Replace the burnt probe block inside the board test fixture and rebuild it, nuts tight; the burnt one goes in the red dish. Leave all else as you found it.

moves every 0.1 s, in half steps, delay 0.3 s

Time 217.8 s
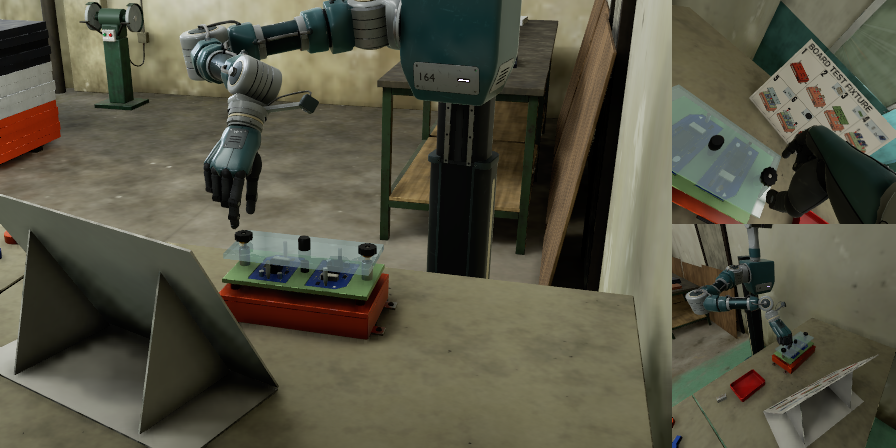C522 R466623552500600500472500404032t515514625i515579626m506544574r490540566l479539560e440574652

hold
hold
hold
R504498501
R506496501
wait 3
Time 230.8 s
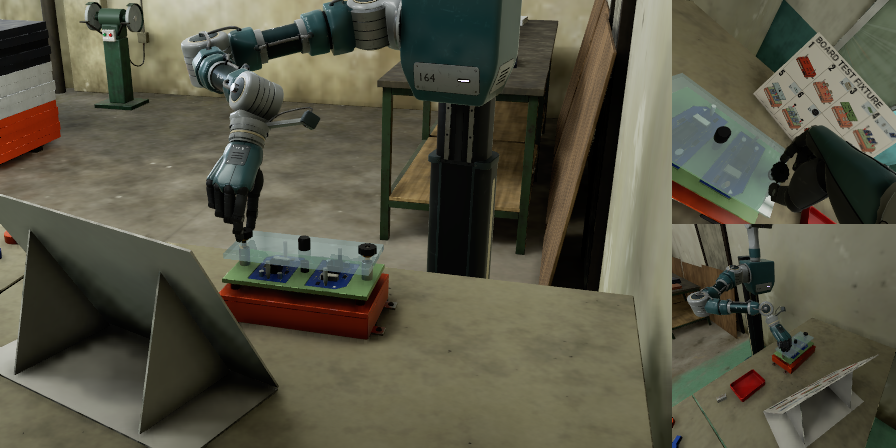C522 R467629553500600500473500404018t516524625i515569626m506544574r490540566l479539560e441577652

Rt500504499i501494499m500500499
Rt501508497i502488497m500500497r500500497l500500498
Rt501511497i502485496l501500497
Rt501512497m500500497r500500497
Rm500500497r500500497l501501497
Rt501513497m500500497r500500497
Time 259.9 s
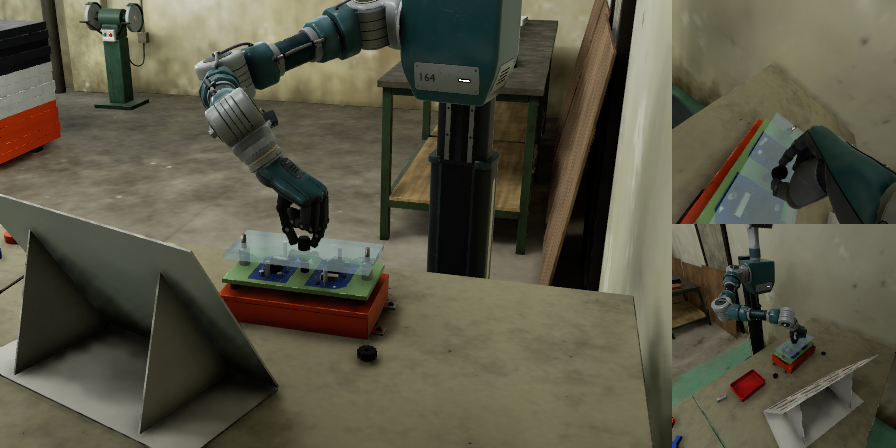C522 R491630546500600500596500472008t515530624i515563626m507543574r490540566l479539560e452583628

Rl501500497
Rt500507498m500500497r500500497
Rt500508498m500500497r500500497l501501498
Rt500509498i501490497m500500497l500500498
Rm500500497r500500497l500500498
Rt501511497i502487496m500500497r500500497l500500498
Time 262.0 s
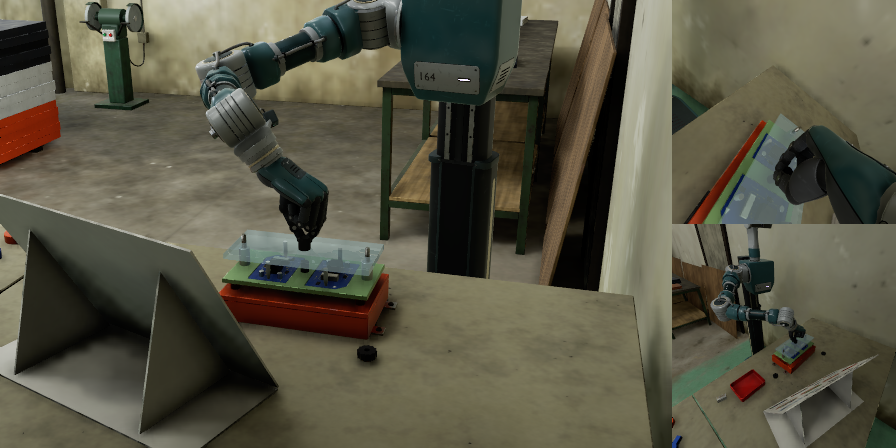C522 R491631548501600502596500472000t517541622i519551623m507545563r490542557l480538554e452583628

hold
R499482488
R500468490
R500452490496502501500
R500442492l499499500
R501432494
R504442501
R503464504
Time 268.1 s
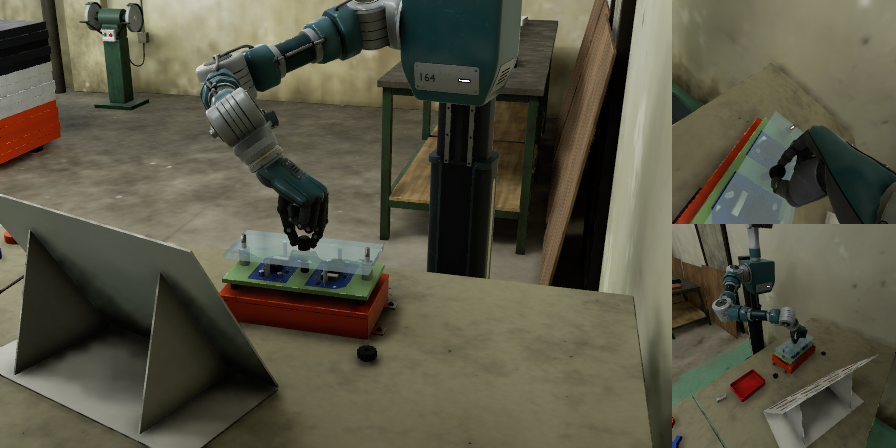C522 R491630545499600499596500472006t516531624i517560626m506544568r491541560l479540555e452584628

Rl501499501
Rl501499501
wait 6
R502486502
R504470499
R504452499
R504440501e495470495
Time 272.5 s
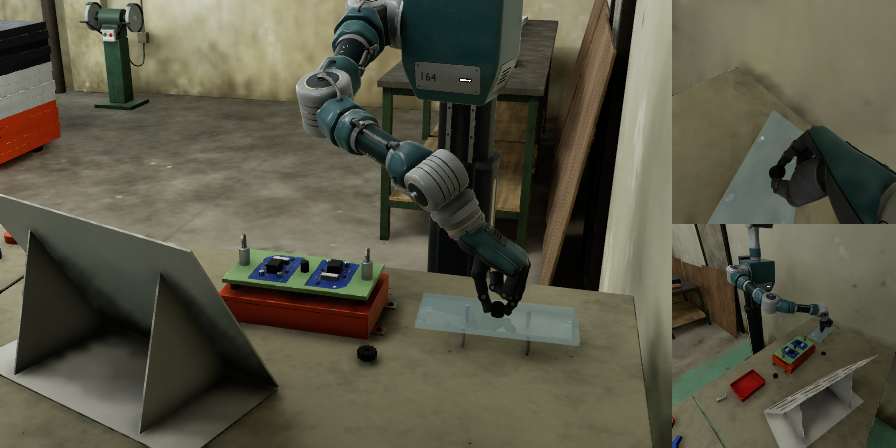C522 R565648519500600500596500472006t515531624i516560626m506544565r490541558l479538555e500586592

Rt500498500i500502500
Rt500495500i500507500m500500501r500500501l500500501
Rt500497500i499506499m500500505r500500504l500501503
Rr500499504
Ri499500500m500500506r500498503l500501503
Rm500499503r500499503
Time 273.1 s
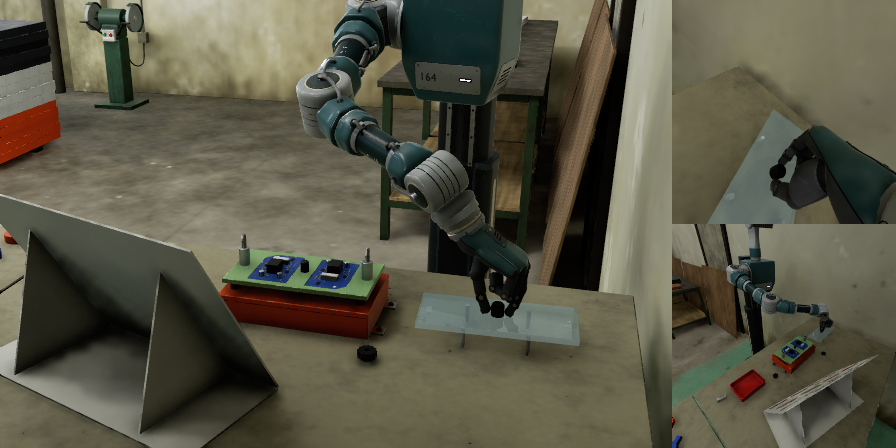C522 R565648519500600500596500472011t515528625i517563626m506544565r490541558l479538554e500586592

Ri499499500m500500502l501500502
Rm500500502
R500496502r500501501
R500494502r500501501
R502482502r500501501
R502464502r500501501
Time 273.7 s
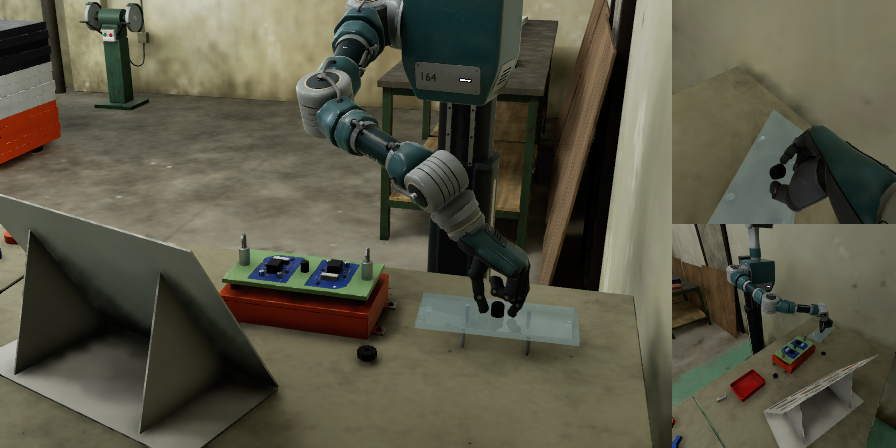C522 R565648519500600500596500472015t515525625i515568626m506543573r490539564l479539559e500586592

R500436502
R497414505r500500501
R483404508e469450498
R464406514e454448506
R434434524e435464520
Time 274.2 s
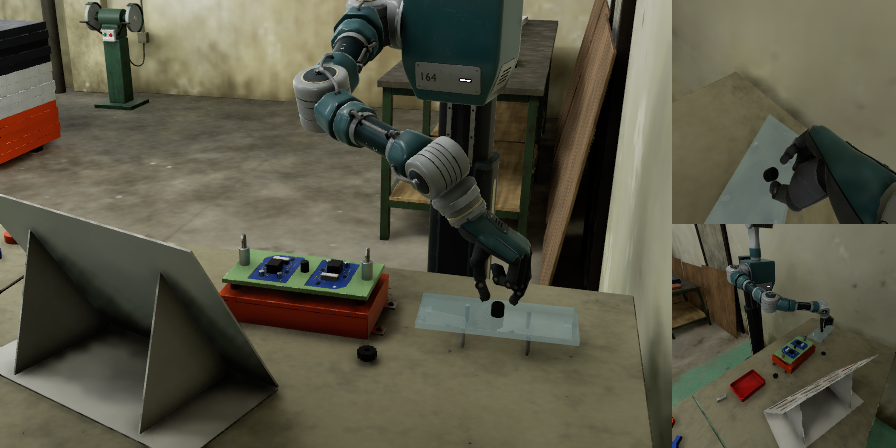C522 R565643519500600500596500472015t515525625i515568626m506543574r490540565l479539559e498582591

R411464533e422486535
R395488536e417498544
R393496537
R396500538
R398500538
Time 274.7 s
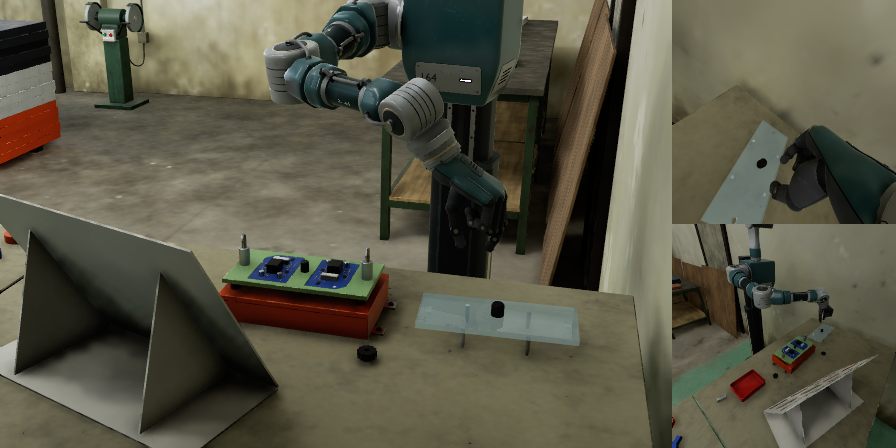C522 R553622524499600499596500472015t515525625i515568626m506543574r490540566l479539559e483572595

R398500538e438502556
R396500538502500500500e444500555
R396500538e448500556
R395502536e454500555
R397504536
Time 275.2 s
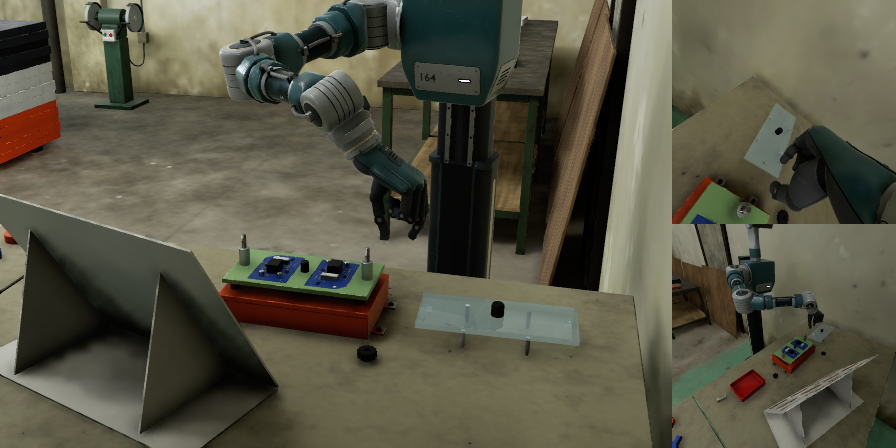C522 R525621533500600499596500472015t515525625i515568626m506543574r490540566l479539559e464573609

R403512535
R424538528
R449562519
R477562509
R495546503
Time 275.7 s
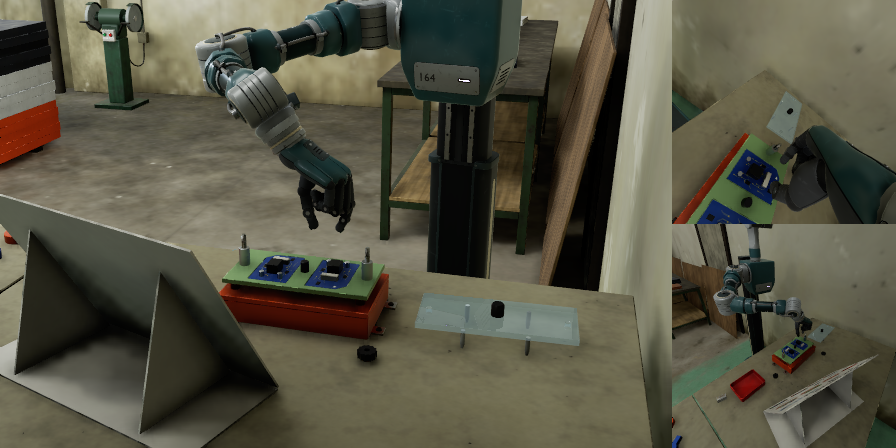C522 R500622542500600500596500472015t515525625i515568626m506543574r490540566l479539559e452574624

R502524502
hold
hold
hold
hold
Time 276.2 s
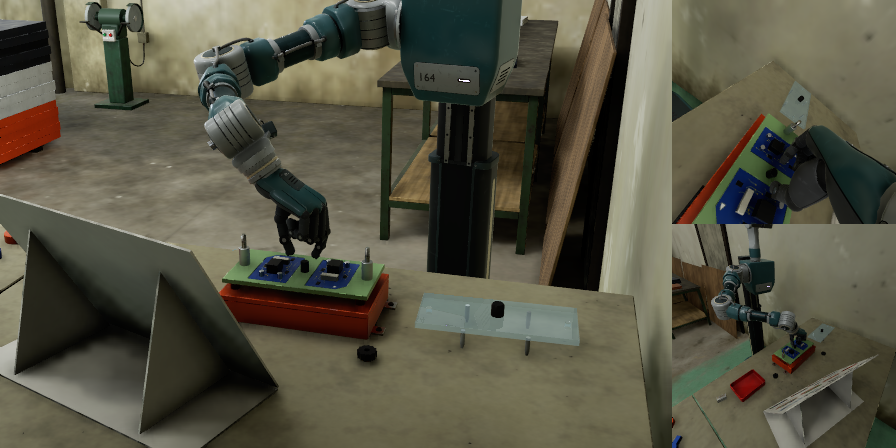C522 R490635545500600500596500472015t515525625i515568626m506543574r490540566l479539559e451580627

R504510501
R506518501e503504495
R506524501
R504520499
R504514501
hold
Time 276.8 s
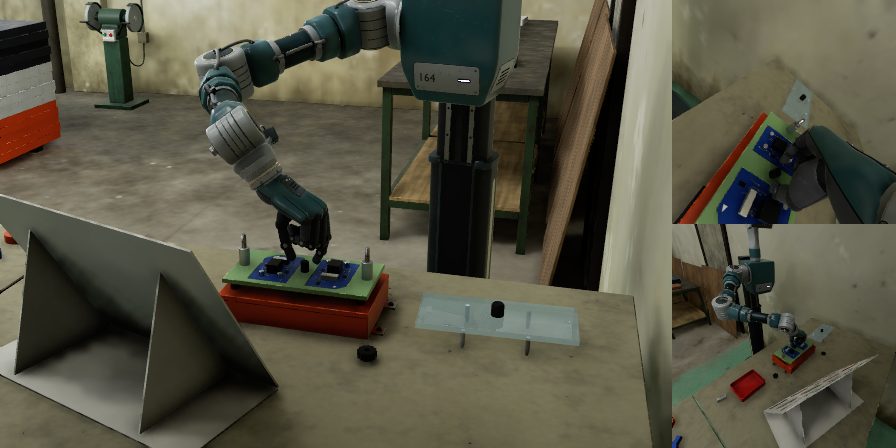C522 R491638545500600500596500472015t515525625i515568626m506543574r490540566l479539559e452581627

hold
hold
Rt500506500i500494500
hold
Rt500505500i501494500
Rt500505500i501494500
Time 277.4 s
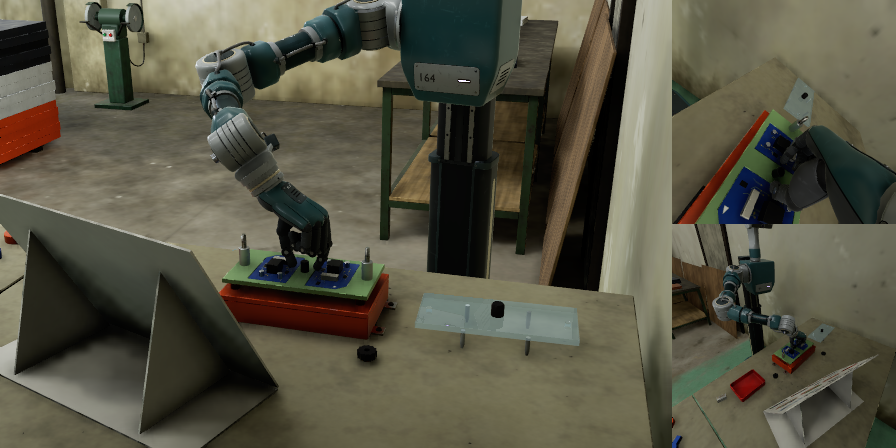C522 R491640545500600500596500472015t515526625i515568626m506543574r490540566l479539559e452582627

Rt500505500i501494500
Rt500505500i501494500
Rt500504499i500495499
Rt501510497i502489496m500500498r500500498l500501498
Rt502516494i503484493m500500497r500500497l500500497
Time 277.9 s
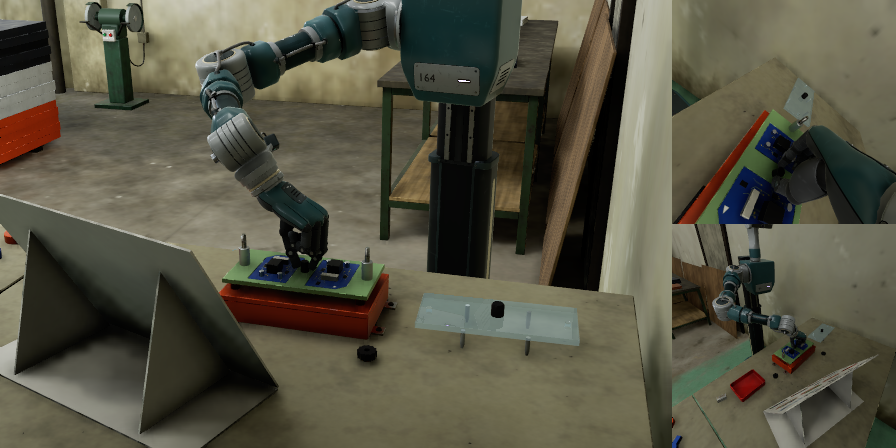C522 R491640545500600500596500472003t515533625i516559626m506543574r490540566l479539559e452582627

Rt502518493i503483492m500500497r500500497l501500497
Rt502519494i503481493m500500497r500500497l501500497
Rt502518494m500500497r500500497
Rm500500497r500500497l500500498
Rm500500497r500500497l500500498
hold
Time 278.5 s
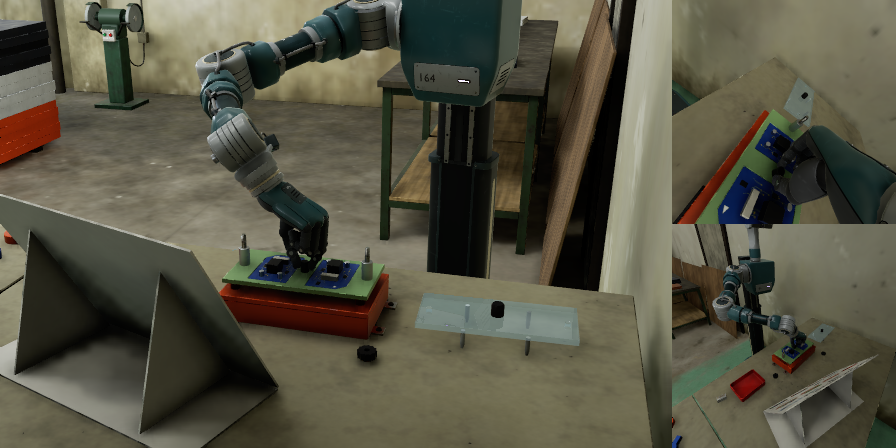C522 R491640545500600500596500472001t515535624i517558626m506543571r490540562l479539556e452582627

Ri499482492m500500498r500501498l501499500
hold
hold
hold
R502498500
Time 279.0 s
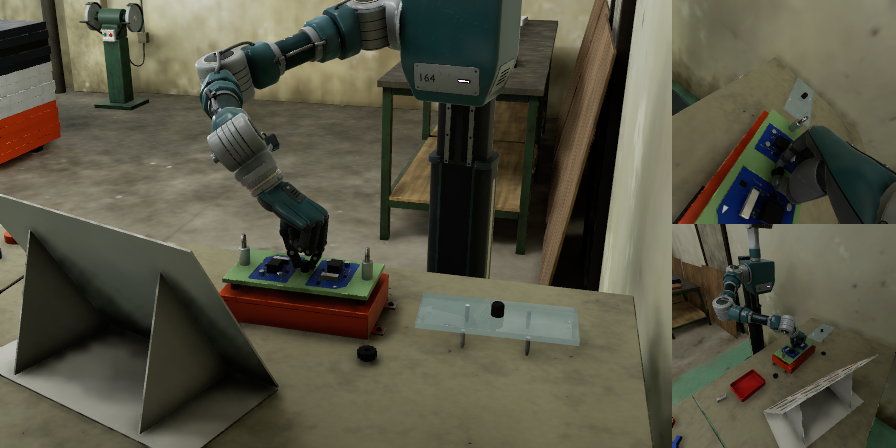C522 R491640545500600500596500472001t515534625i518557626m506543566r490540558l479539553e452582627

Ri503481492
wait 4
R502488502500500498500
R502476502499500496500
R502462500499500496500
R502454502499500496500
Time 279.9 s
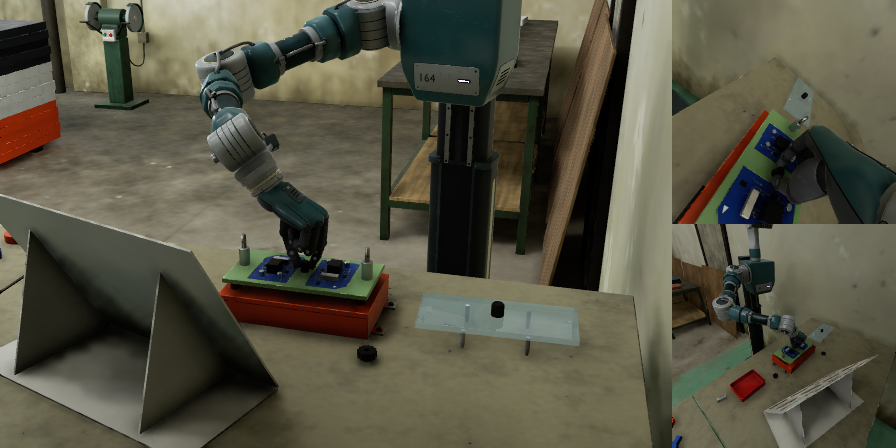C522 R491640545500600500596500472001t515534625i519557626m506543566r491541558l479538554e452582627

R502448502
R502448502
R502450500e497476497
R502452502500500500500e497478497
R504458501e498480498
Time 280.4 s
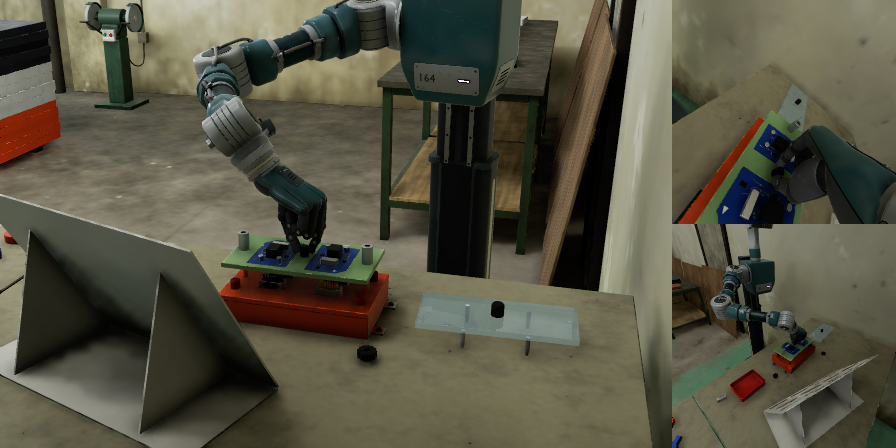C522 R491632545503600499596497472001t515534625i519557626m506543566r491541558l479538554e451579628

R504468501
R504480501
R502492502
hold
hold
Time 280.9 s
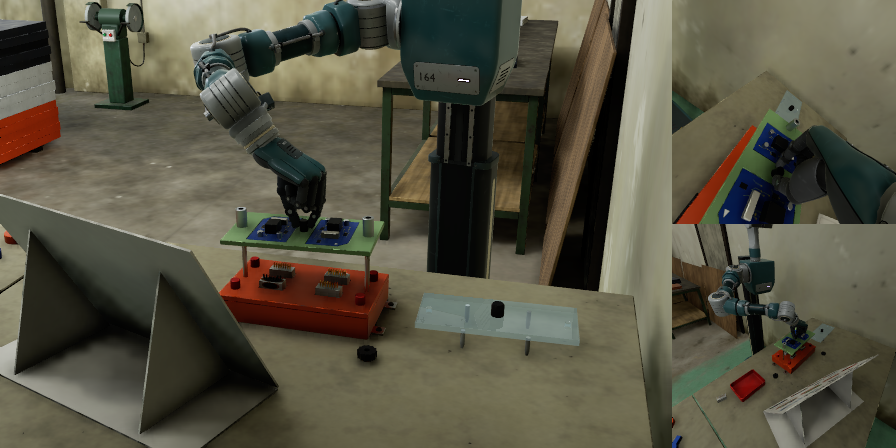C522 R491622545503600499596497472001t515534625i519557626m506543566r491541558l479538554e450574628

R511486502
R523478503
R548480506498502500500
R571490509
R594496511500502500500e509498484
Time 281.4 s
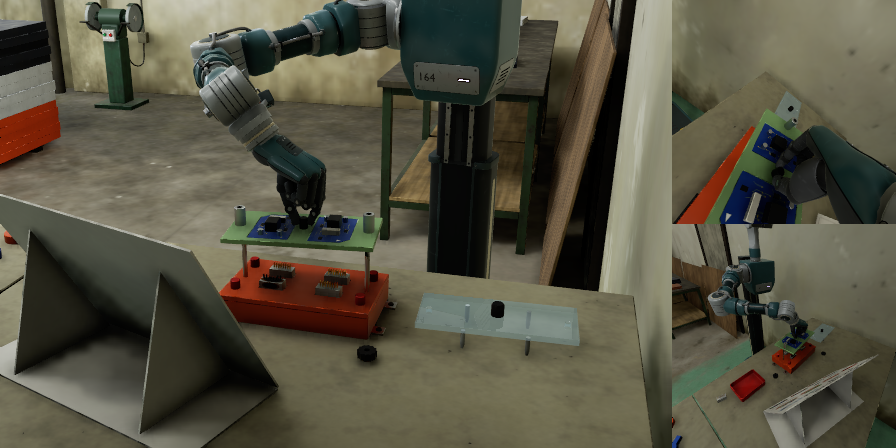C522 R491621545503600500596497472001t514535624i519557626m506543566r491541558l479538554e450574628

R609498512500502500500e513498477
R617496512500504500500e518496470
R617496514e522498467
R617496514e527498462
R617496514498502500500e532494457
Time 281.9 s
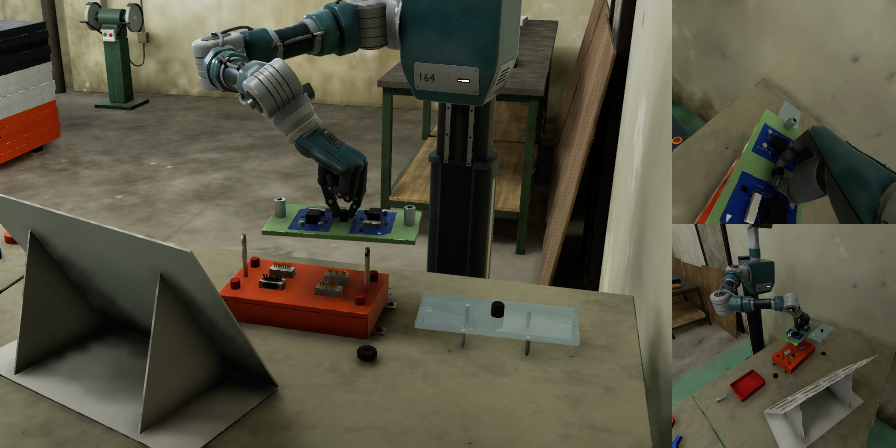C522 R510619547503600499595497470001t514535624i519557626m506543566r491541558l479538554e451573625

R617496514498504500500
R617496514
R617498514500504498500
R615502514
R605524515500502500500e554504454
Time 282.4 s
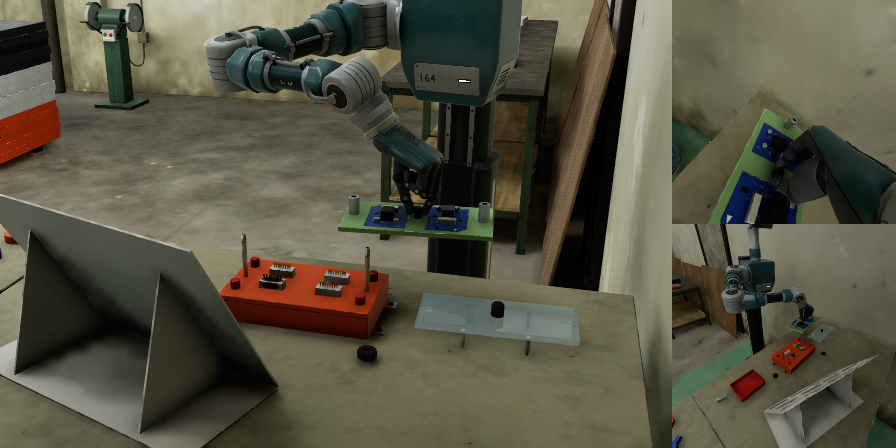C522 R540619551503600499595497468001t514535624i519557626m506543566r491541558l479538554e459572614

R590550512498502500500e555516460
R557582506e539540480
R525600503e524558497
R504606501e514562507
R500598502500500500500e512556510
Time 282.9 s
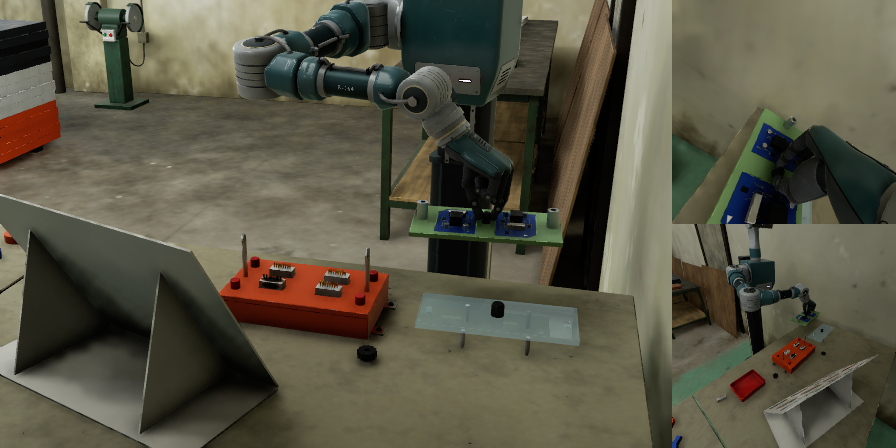C522 R567624554503600499594497466001t514535624i519557626m506543566r491541558l479538554e473573602

R501580504e512544508
R500560502e509534506
R500540502e507524505
R500526502e505516503
R502510502e502506502
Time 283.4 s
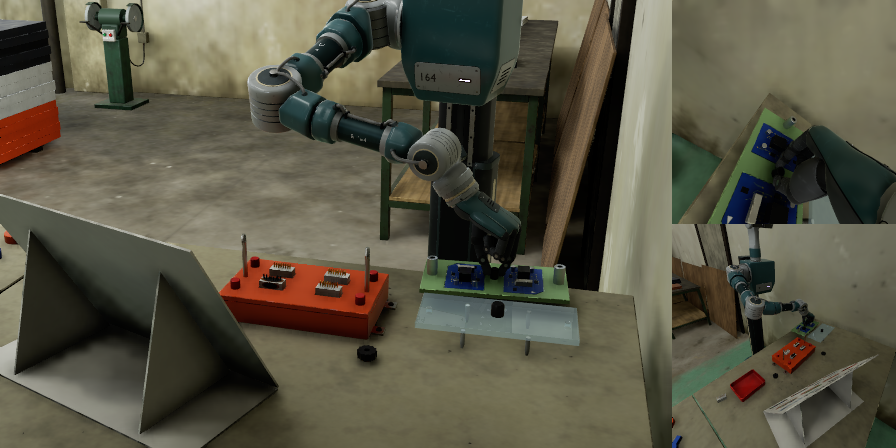C522 R570649554503600499594497466001t514535624i519557626m506543566r491541558l479538554e477587602

R502502502e502502500
Re502502500
hold
R502504502t502514496i500486495l500500501
Rt501505499i500495499l500500501
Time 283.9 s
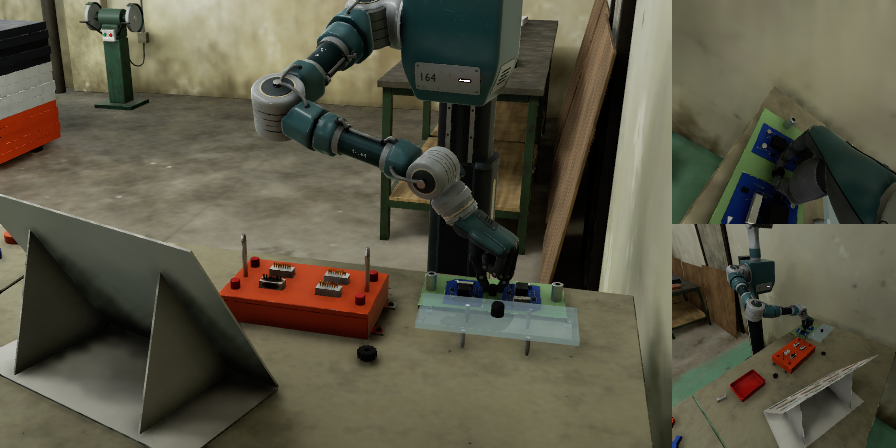C522 R570655554504600499594496465001t514535624i519557626m506543566r491541558l479538554e478590603

Rt500499500i500501500l501500500
Rt500499500i500501500l500500499
Rt500498500i500502500
Rt500498500i500502500
Rt501495499i500506499m500500501r500500502l501500501
Rt501493499i498509499m500500505r500499504l500500503
Rt501495500i497507500m500500506
Ri497504500m500500506r500499503l500500502
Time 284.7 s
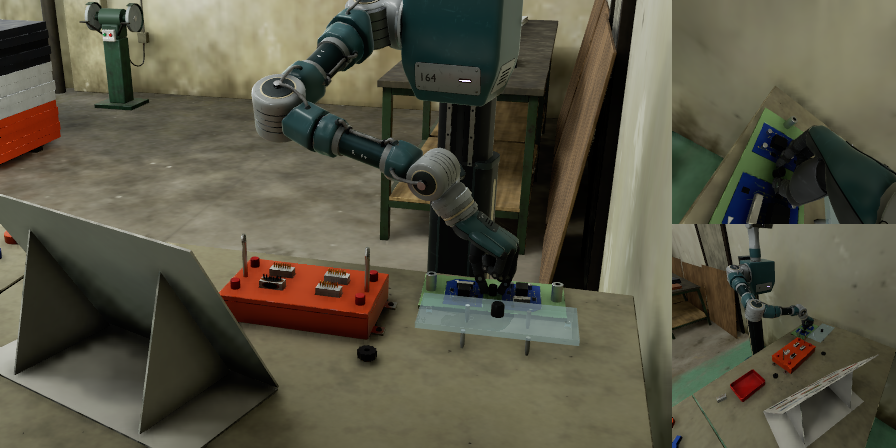C522 R570656554503600499594496465005t513531625i519560626m506543566r491541558l479538553e479590603

Ri498501500l501500502
Rm500500502r500500502
Rr500500502l500500502
R500498500t501500500
R500496500r499500502
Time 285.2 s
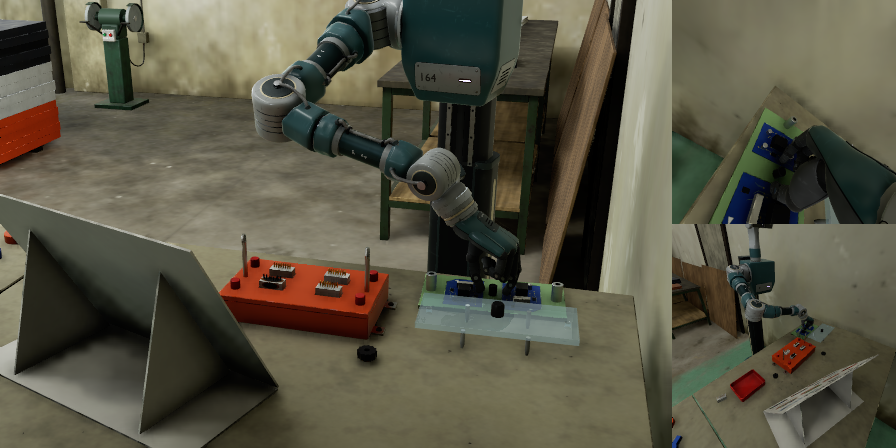C522 R570656554503600499594496465016t514525624i516568626m506543572r491539562l479538556e479590603

R502482502l500501501
R502464502r500501501
R502438502
R502418502e488452490
R502400502e487440488
R498394500
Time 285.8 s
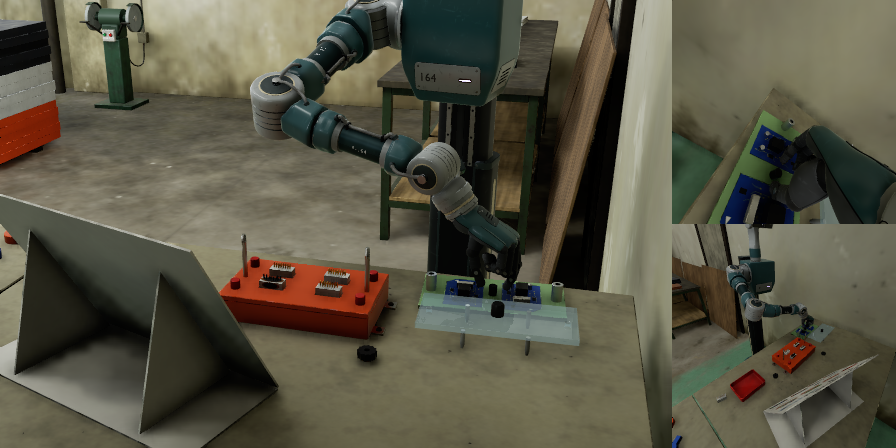C522 R570652554503600499594496465016t515525624i516568626m506543574r490540566l478539559e478589603

R482400500500506500500
R460418496500514500500
R441446494502530500500
R429472493502546500500
R414490492500556502500
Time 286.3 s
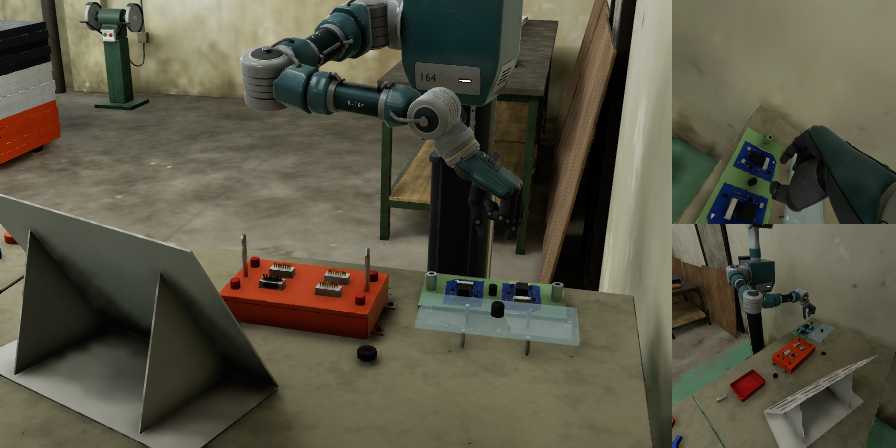C522 R569628554503600498593496464016t515525624i516568626m506543574r490540566l479539560e474575602

R402498490500560502500e442484555
R396500489500560500500
R396500489502558500500
R396500489502558502500
R397498489500558502500
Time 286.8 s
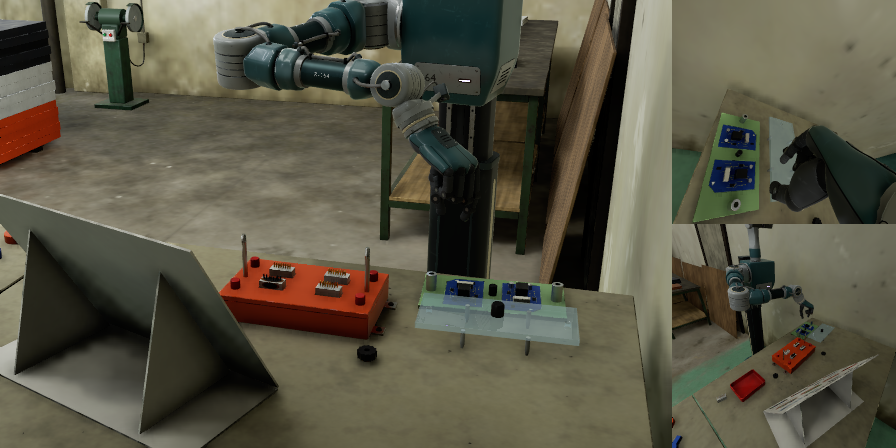C522 R551621552502600498576497435016t515525624i516568626m506543574r490540566l479539560e460569612

R397498489500558502500
R397500489502558502500e477494538
R396500489502560502500e479490535
R397498489500558502500
R404498492500554502500
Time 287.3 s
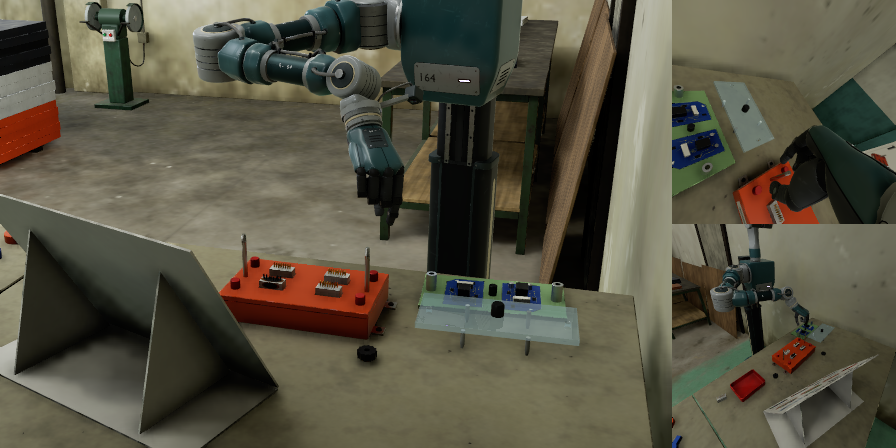C522 R523621549502600498532498405016t515525624i516568626m507543574r490540566l479539560e450569626

R417500493500548502500
R448512495500532502500
R477520497500514502500
R496516501
hold
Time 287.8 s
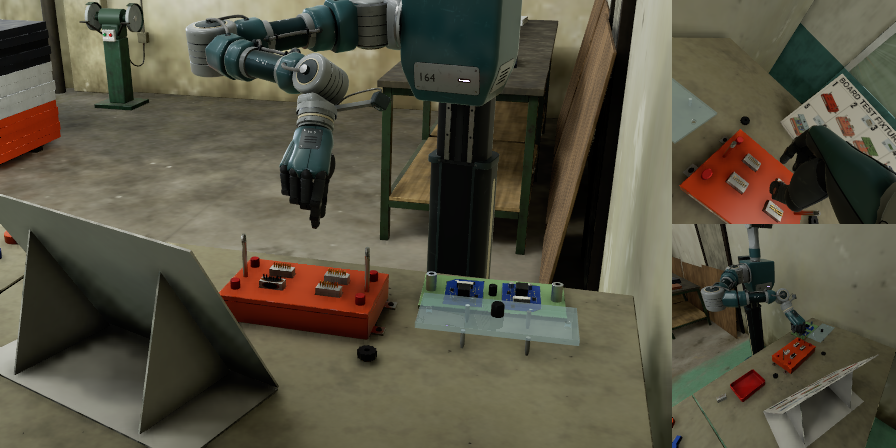C522 R495621546501600500478500402016t515525624i516568626m506543574r490540566l479539560e446568633

hold
hold
hold
R493508497
R481516496
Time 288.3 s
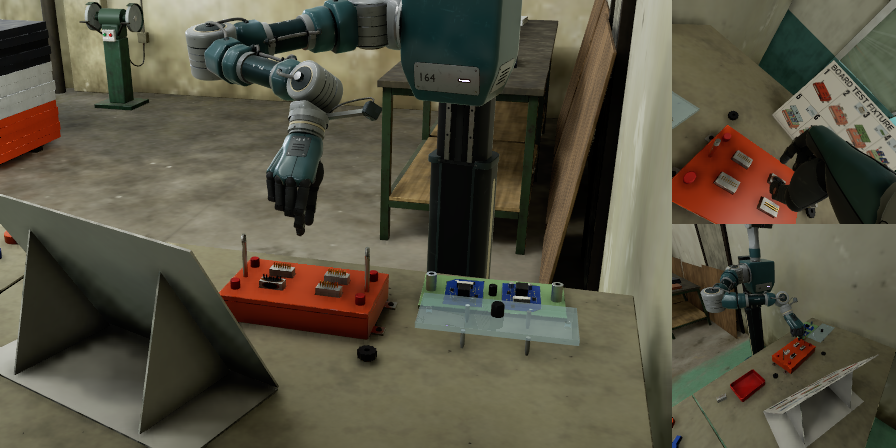C522 R491624546500600500472500404016t515525624i516568626m506543574r490540566l479539560e446570634

R464530495
R452540494
R450556494500500502500e495518517
R454564493e499522513
R472566496e503524503
R492560500
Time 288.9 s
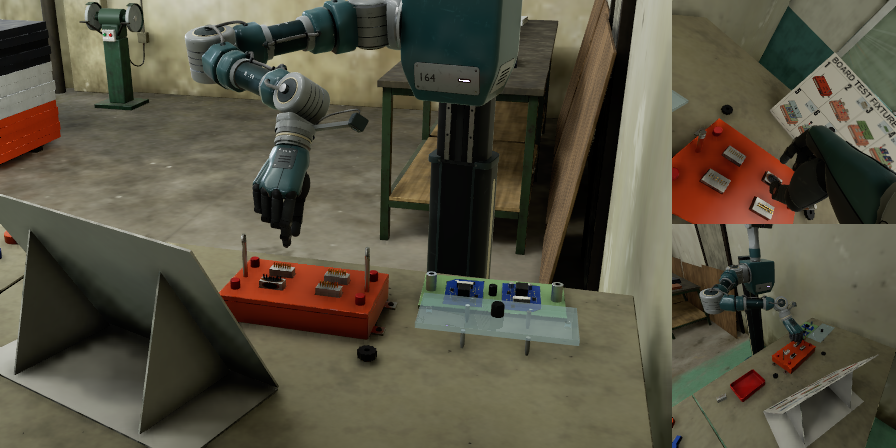C522 R484629544500600500472500404016t515525624i516568626m506543574r490540566l479539560e445572637

R502544502
R504532501
R502516502
hold
hold
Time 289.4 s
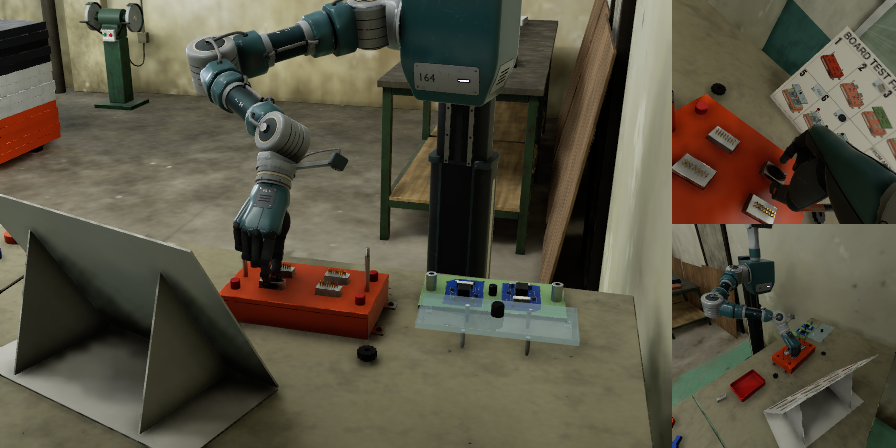C522 R478645543500600500472500404016t515525624i516568626m506543574r490540566l479539560e446578638

hold
Rt500505500i500495500
hold
Rt500505500i500494500
Rt500505500i500494500
Rt500504500i500494500
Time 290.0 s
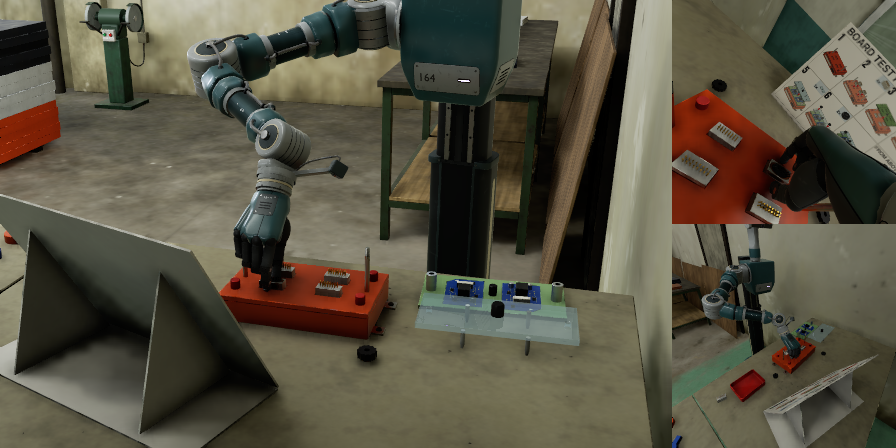C522 R478647543500600500472500404014t515526625i516567626m507543574r490540566l479539560e446579638

Rt500501499i500498499
Rt500506498i501493498l500500499
Rt501512496i502488496m500500497r500500497l501500497
Rt501515496i502486495
Rm500500497r500500497l501501497
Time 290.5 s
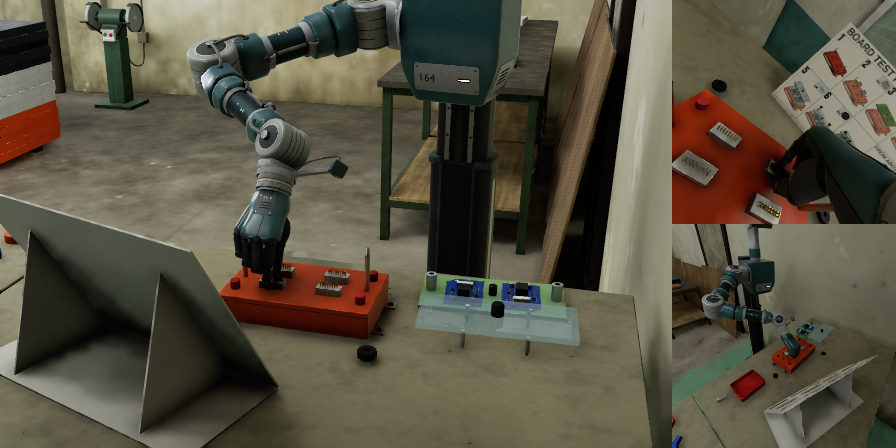C522 R478647543500600500472500404006t515531625i515561626m506543574r490540566l479539560e446579638

Rt501514496i502486495m500500497r500500497l501500498
Rm500500497l500500498
Rm500500497r500500497l500500498
hold
Rm500500497r499500497l500501498
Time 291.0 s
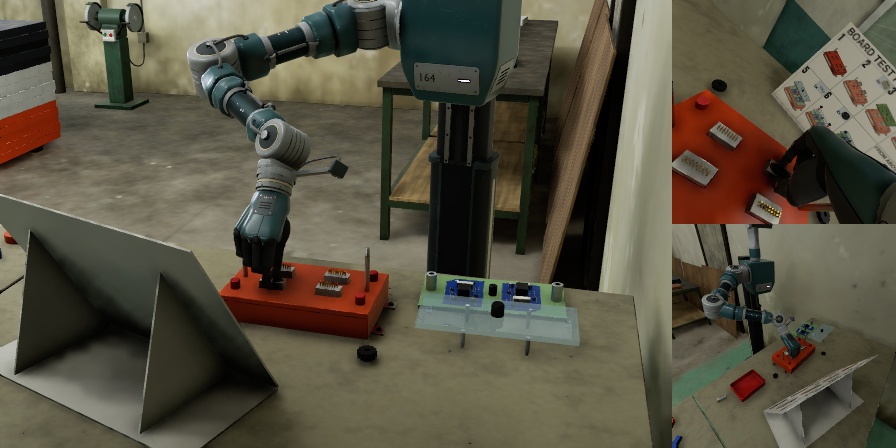C522 R478647543500600500472500404004t515532624i516560625m507543570r491540562l479540556e446579638

R502490500
R502472500m500500497r500501498l500501498
R502446502
R502420502
R498404502m500501499r499501499l500501499e489450506
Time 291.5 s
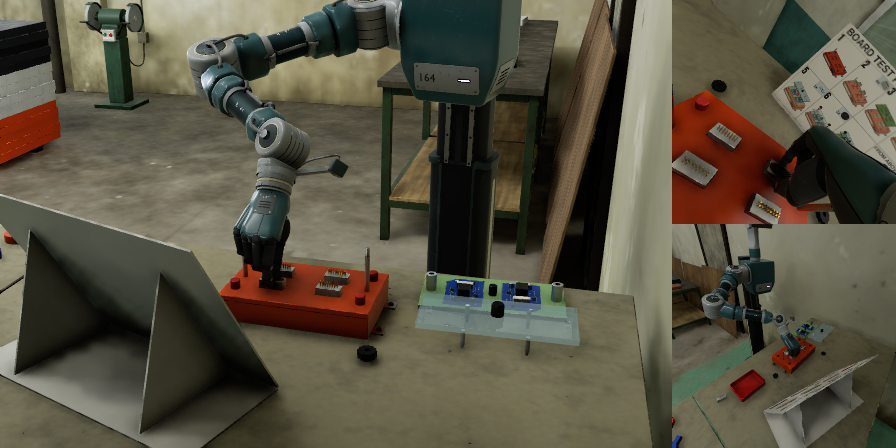C522 R478647543500600500472500404004t515532624i516560625m507544566r490540558l479540553e446579638

R490398508
R464420522
R431458539r500502499
R405490553
R397500556
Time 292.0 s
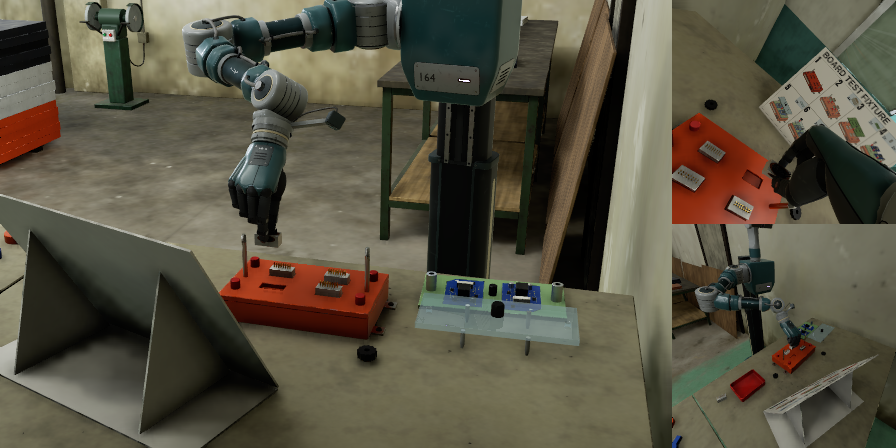C522 R476624544499600500472499404005t515532624i516560625m507545563r490542556l478542551e443569640

R399500556e486488579
R403498553502500498500
R401498554
R401500556
R399502556
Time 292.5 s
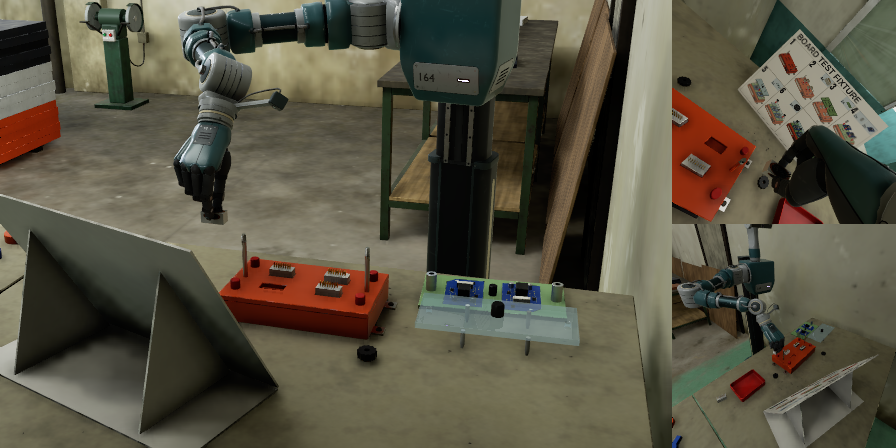C522 R451622557500600500472500404005t515532624i516560625m507545563r490543555l478542551e438566659

R401502556
R410520550
R425550542
R449576529e501512506
R477590515
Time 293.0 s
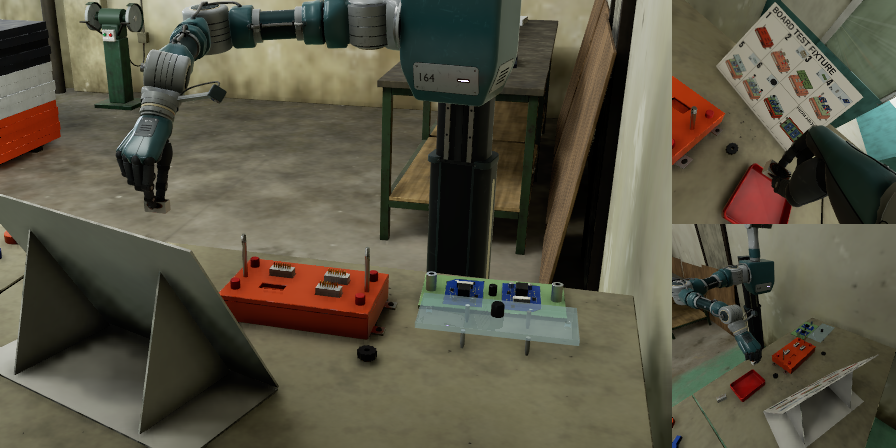C522 R425622571500600500472500404005t515532624i516560625m507545563r490543555l478542551e438565675

R497584505
R504566501500498502500
R504536501
R502514502
hold
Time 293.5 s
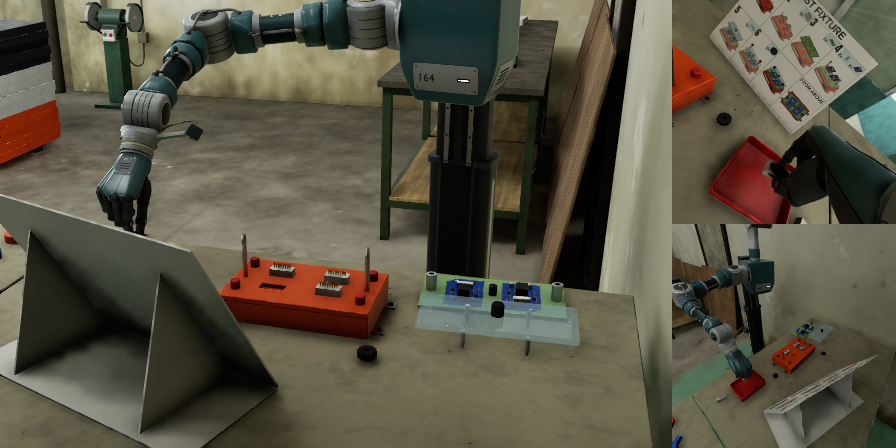C522 R415642576501600500472500404005t515532624i516560625m507545563r490543555l478542551e438569676

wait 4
R504496499
hold
hold
hold
R504512501
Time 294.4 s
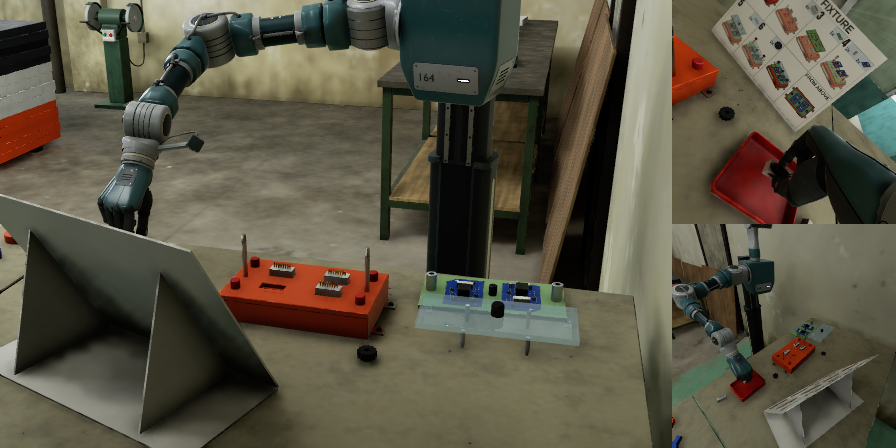C522 R415646576500600500473500404005t515532624i516560625m507545563r490543555l478542551e438570675

R505526503
R505538503
R505540503
R505534503
R502522502
R502510502
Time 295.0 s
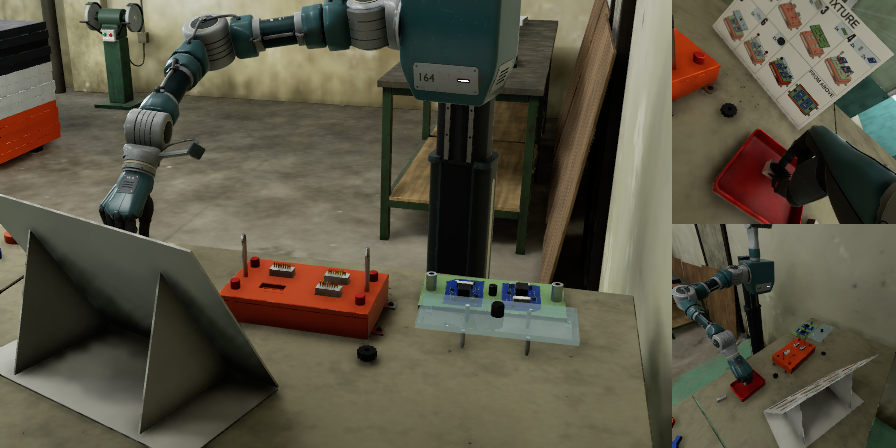C522 R415650576500600500473500404005t515532624i516560625m507545563r490543555l478542551e438572674

R504504501
hold
hold
Rt501507498i501493498
R504500501t501500500i500500501
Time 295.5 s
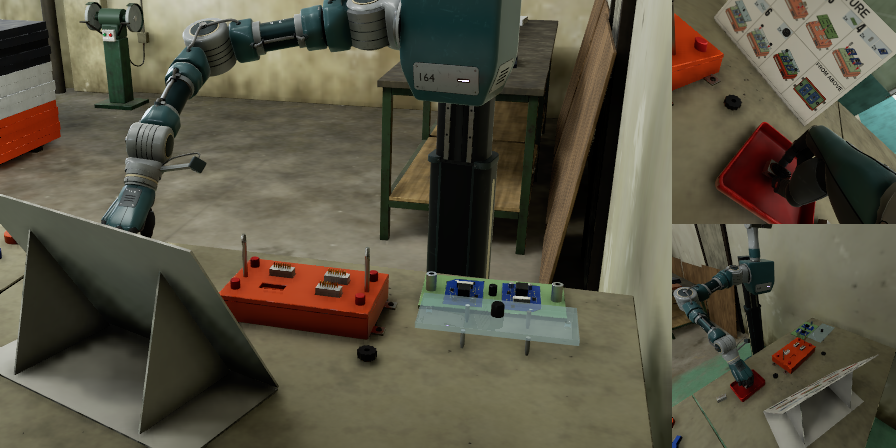C522 R415655576500600500473500404005t515532624i516560625m507545563r490543555l478542551e439574673

Rt500499500i500501500
Rt500498500i500501500
Rt500498500i500502499
Rt500498500i500502500
Rt500493500i500508500m500500502r500498504l500499503
Rt500494500m500499507r500499503
Rm500500505r500498506l501498506
Rm499500506r500499504l500499503
